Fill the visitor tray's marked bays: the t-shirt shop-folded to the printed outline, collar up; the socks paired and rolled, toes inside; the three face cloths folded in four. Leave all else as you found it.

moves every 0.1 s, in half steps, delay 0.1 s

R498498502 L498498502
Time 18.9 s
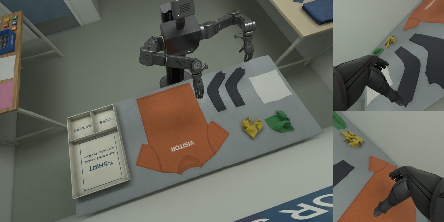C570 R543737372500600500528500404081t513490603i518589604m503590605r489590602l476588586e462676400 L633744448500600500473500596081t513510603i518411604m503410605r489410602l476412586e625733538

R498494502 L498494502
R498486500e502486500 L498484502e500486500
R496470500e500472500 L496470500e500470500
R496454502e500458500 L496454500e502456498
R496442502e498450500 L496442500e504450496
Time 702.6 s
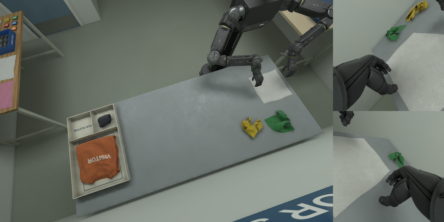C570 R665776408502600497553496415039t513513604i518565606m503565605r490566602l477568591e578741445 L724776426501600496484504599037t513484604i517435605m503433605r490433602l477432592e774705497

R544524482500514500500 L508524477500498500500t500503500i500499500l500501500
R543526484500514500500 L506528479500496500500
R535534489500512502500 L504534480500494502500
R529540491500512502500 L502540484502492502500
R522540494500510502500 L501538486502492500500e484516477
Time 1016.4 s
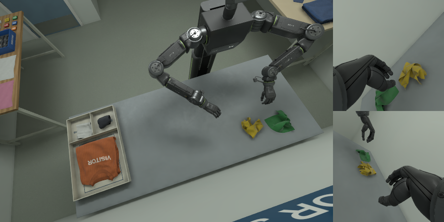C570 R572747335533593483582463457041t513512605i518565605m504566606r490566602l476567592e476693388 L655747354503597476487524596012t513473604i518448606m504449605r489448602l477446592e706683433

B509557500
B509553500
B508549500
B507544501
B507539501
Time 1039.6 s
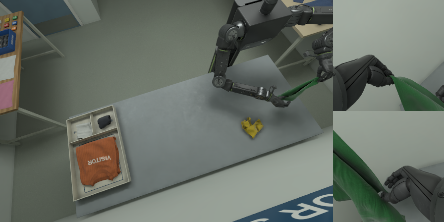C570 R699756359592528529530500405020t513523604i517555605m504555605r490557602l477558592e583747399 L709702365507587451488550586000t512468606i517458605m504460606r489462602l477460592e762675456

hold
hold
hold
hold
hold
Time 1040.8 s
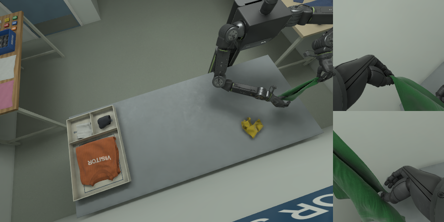C570 R699756359592528529530500405020t513523604i517555605m504555605r490557602l477558592e583747399 L709702365507587451488550586000t512468606i517458605m504460606r489462602l477460592e762675456

hold
hold
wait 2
Rt500505500i500495500m500495500r500494500l500495500
hold
Rt500505500i500495500m500495500r500494500l500494500
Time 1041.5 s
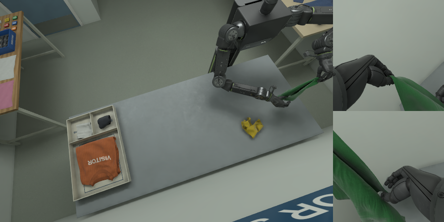C570 R699756359592528529530500405020t513523604i517555605m504555605r490557602l477558592e583747399 L709702365507587451488550586000t512468606i517458605m504460606r489462602l477460592e762675456

Rt500505500i500495500m500494500r500494500l500494500
Rt500504500i500495500r500494500l500494500
Rt500504500i500495500m500494500r500494499l500494499
Rt500505500i500494500m500494500r500495499l500494499
Rt500505500i500494500m500494500r500494500l500494500
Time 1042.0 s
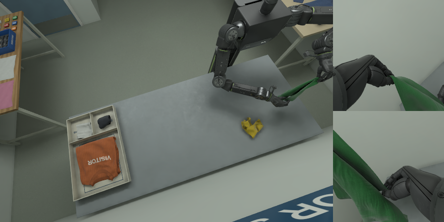C570 R699756359592528529530500405003t513531605i518546606m504546606r490546602l477548592e583747399 L709702365507587451488550586000t512468606i517458605m504460606r489462602l477460592e762675456

Rt500505500i500494499m500494500
Rt500507499i500494498r500495500l500496500
Rt500508499m500496499
Rt500510497m500496498
Rt501516494i499492497m500494496
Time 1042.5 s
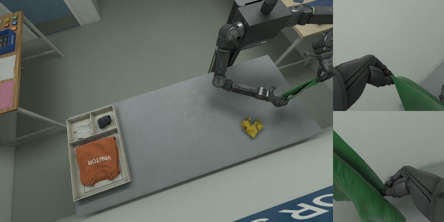C570 R699756359592528529530500405000t513532606i518542606m504541607r490539602l476541592e583747399 L709702365507587451488550586000t512468606i517458605m504460606r489462602l477460592e762675456

Rt502522492i498489496m500492496
Rt502521492
R498498504m501494497
hold
hold
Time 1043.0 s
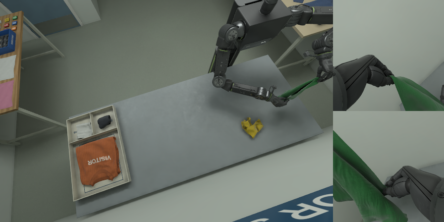C570 R699756359592528529530500405000t512534606i517543606m502539606r490538602l476540592e583747399 L709702365507587451488550586000t512468606i517458605m504460606r489462602l477460592e762675456

R496498502
hold
R496500502
hold
hold
hold
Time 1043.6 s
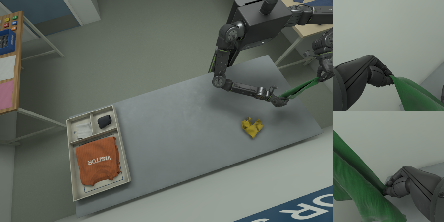C570 R699756359592528529530500405000t512534606i516543606m502539606r490538602l476540592e583747399 L709702365507587451488550586000t512468606i517458605m504460606r489462602l477460592e762675456

hold
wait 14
R486496501496500504500 L496502502500502500500
R474496499493498511500e477488488 L496506504500508500500
R459494496490498517500e464482483 L497510506500514500500
R451492493486498521500e458478480 L497514506502518500500
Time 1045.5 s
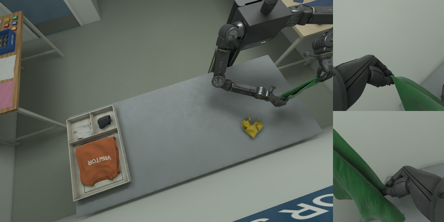C570 R698756359591529529531499405000t512534606i516543606m502539606r490538602l476540592e581747399 L709703365506587451489550586000t512468606i517458605m504460606r489462602l477460592e762675456

R443488492482498526500e452478479 L497516506502520500500
R439486492481498528500e449474477 L497518508502522500500
R437486492479498530500e450472479 L497520508502524500500
R439484492479498530500 L497520508502526500500
R441480492479498530500 L497520508502526500500
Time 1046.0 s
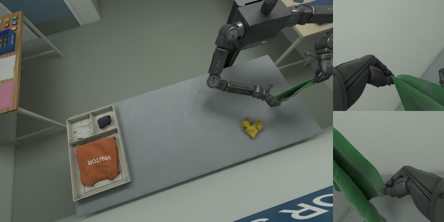C570 R685755357583551525533493406000t512534606i516543606m502539606r490538602l476540592e571742395 L709707366498587452503548587000t512468606i517458605m504460606r489462602l477460592e764678462

R443476494479500530500 L497520508502526500500
R445470495479500530500 L497520508502526500500
R445468497477500530500 L497520508502526500500
R449466497477500530500 L495520509502526500500
R454464499477502530500 L497522508502526500500
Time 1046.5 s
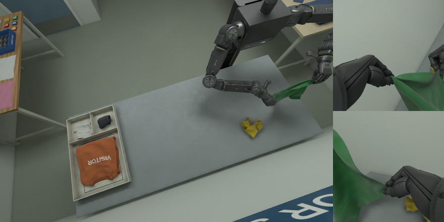C570 R672750355568572515535485408000t512534605i516543606m502539606r490538602l476540592e562735391 L708712368489588454521547586000t512468606i517458605m504460606r489462602l477460592e764679467

R456460498479502530500 L497520508502526500500
R458458500479504530500 L497520508504526500500
R462456502477504530500 L497520506504526500500
R464456502477504530500 L497520506502526498500
R470454503477504528500e503464472 L497520506502526498500
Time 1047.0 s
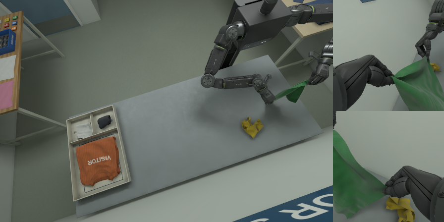C570 R662742354550587499537478410000t512534605i516543606m502539606r490538602l476540592e558729387 L708717369481589460538545581000t512468606i517458605m504460606r489462602l477460592e764679469

R474452505477504528500e511462469 L497520508502526498500
R481450508477506528500e514448458 L497520508502526498500
R485450512477506528500e512398439 L495520509502526498500
R489452511478504526500e509332423 L495520507502524498500
R487456507480506524500e515288428 L497518506502522500500
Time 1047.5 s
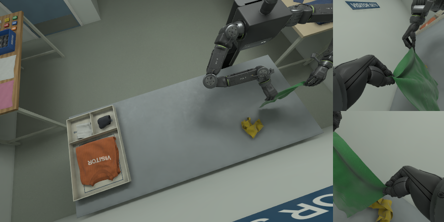C570 R657732354530594481540470413000t512534605i516543606m502539606r490538602l476540592e560718379 L707722371475590465553543573000t512468606i517458605m504460607r489462602l477460592e764679467

R486464503486506519500e523296451 L497514506500518500500
R486468501488506517500e528338475 L497508506500514500500
Re519398490 L494504505500510500500
R492488501
hold
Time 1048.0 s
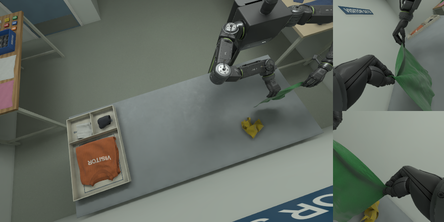C570 R654725355516594469541465416000t512534605i516543606m502539606r490538602l476540592e564680369 L707725372470591470562543566000t512468606i517458605m504460607r489462602l477460592e764681466

hold
hold
hold
hold
hold
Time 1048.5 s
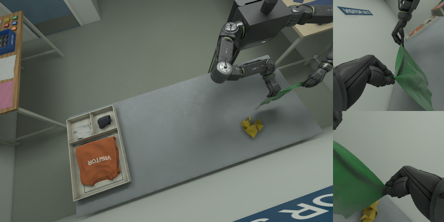C570 R654725355515594469541466415000t512534605i516543606m502539606r490538602l476540592e565678369 L706725371470591470563542565000t512468606i517458605m504460607r489462602l477460592e764681465

hold
L498498502
hold
hold
hold
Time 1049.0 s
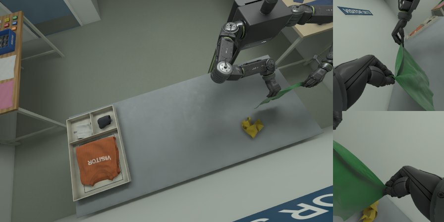C570 R654725355515594469541466415000t512534605i516543606m502539606r490538602l476540592e565678369 L706725371470591470563543565000t512468606i517458605m504460607r489462602l477460592e764681465

hold
hold
hold
hold
hold
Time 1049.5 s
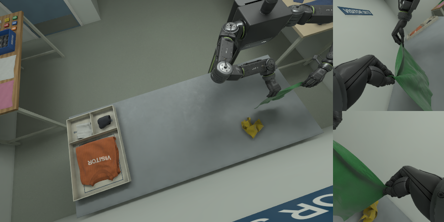C570 R654725355515594469541466415000t512534605i516543606m502539606r490538602l476540592e565678369 L706725372470591470563543565000t512468606i517458605m504460607r489462602l477460592e764681465

hold
hold
hold
hold
hold
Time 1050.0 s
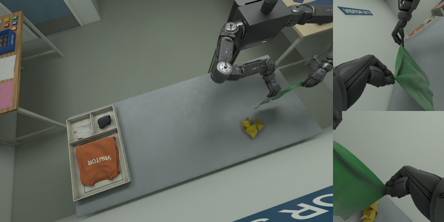C570 R654725355515594469541466415000t512534605i516543606m502539606r490538602l476540592e565678369 L706725372470591470563543565000t512468606i517458605m504460607r489462602l477460592e764681465

hold
hold
hold
hold
B499500500
B492502500
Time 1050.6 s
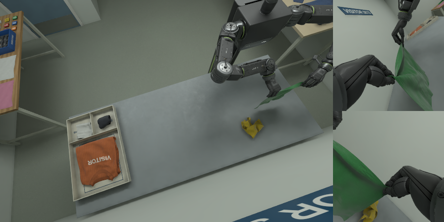C570 R654725355515594469541466415000t512534605i516543606m502539606r490538602l476540592e565678369 L706725372470591470563543565000t512468606i517458605m504460607r489462602l477460592e764681465

B478505500
B463508500
B452511500
B446513500
B445513500
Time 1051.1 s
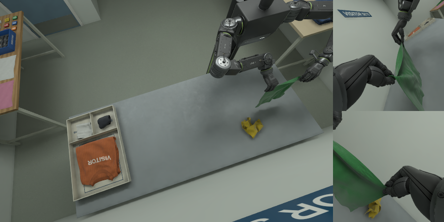C570 R653725365515594470541466415000t512534605i516543606m502539606r490538602l476540592e564678383 L706725382470591470563542565000t512468606i517458605m504460607r489462602l477460592e763681480

B450511500
B460509500
B474506500
B489503500
B496507500
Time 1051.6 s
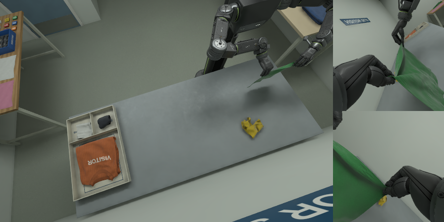C570 R652724394515594469541466416000t512534605i516543606m502539606r490538602l476540592e563678407 L704724411470590469563543565000t512468606i517458605m504460607r489462602l477460592e762681503

B493519500
B487533500
B482544500
B478551500
B476555500
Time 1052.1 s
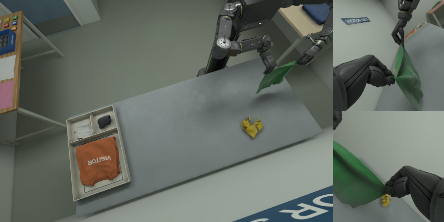C570 R659725398515594470541466415000t512534605i516543606m502539606r490538602l476540592e574678415 L711725415471591471563542565000t512468606i517458605m504460607r489462602l477460592e773681513

B477553500
B481548500
B484539500
B489527500
B494513500
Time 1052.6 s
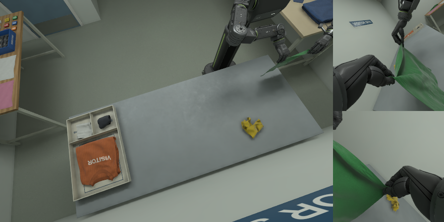C570 R686725420515594469541466415000t512534605i516543606m502539606r490538602l476540592e595678434 L738725436470590470563543565000t512468606i517458605m504460607r489462602l477460592e795681530

hold
hold
hold
hold
hold
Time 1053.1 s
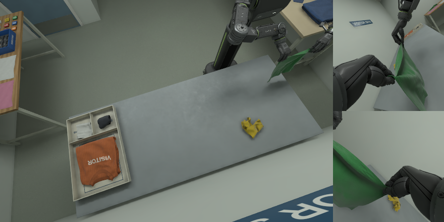C570 R686725421515594470541466415000t512534605i516543606m502539606r490538602l476540592e598678436 L739725438470591470563542565000t512468606i517458605m504460607r489462602l477460592e798681532

hold
hold
hold
hold
hold
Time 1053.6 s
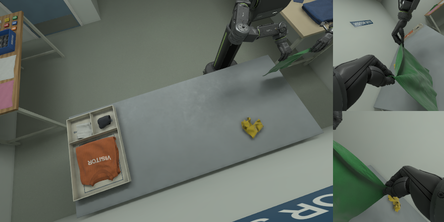C570 R688725422515594469541466415000t512534605i516543606m502539606r490538602l476540592e598678436 L740725439470590470563543565000t512468606i517458605m504460607r489462602l477460592e798681532

hold
hold
hold
hold
hold
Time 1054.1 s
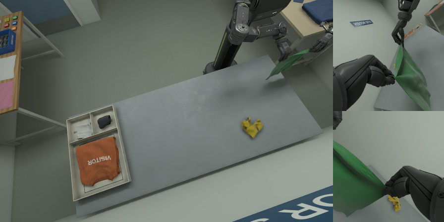C570 R688725422515594469541466415000t512534605i516543606m502539606r490538602l476540592e598678436 L740725439470590470563543565000t512468606i517458605m504460607r489462602l477460592e798681532

hold
R498498502
hold
hold
hold
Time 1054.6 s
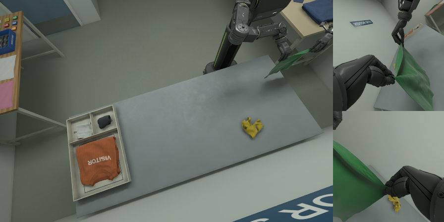C570 R688725422515594469541466415000t512534605i516543606m502539606r490538602l476540592e599678436 L740725439470591470563543565000t512468606i517458605m504460607r489462602l477460592e798681532

hold
hold
hold
hold
hold
